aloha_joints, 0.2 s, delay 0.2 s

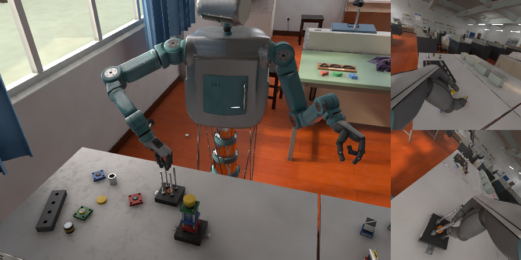R joints 68 59 -84 101 93 -44 -34, 452 -220 948, 0 -1 -100, 40 92 -1, 6, tips 15 32 124, 15 61 126, 7 44 75. L joints 14 19 20 122 3 -79 79, 513 447 1098, 76 -21 -62, -26 -97 0, 11, tips 15 -28 124, 15 -66 125, 6 -44 74. Torso joints 393. Base. Camera 1396 92 1770, -82 -15 -55, -16 99 -4
[0.252, 0.340, 0.341, 2.129, 0.048, -1.374, 1.382, 0.12, 0.015, -0.028, 0.124, 0.015, -0.066, 0.125, 0.006, -0.044, 0.074, 1.188, 1.025, -1.470, 1.754, 1.632, -0.766, -0.593, 0.06, 0.015, 0.032, 0.124, 0.015, 0.061, 0.126, 0.007, 0.044, 0.075, 0.393, 0.000, 0.000, 0.000]

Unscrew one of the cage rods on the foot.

[0.255, 0.341, 0.341, 2.131, 0.048, -1.378, 1.382, 0.12, 0.015, -0.028, 0.124, 0.015, -0.066, 0.125, 0.007, -0.044, 0.074, 1.052, 1.064, -1.378, 2.021, 0.819, -0.844, 0.612, 0.05, 0.015, 0.032, 0.124, 0.015, 0.061, 0.126, 0.006, 0.043, 0.074, 0.392, 0.000, 0.000, 0.000]
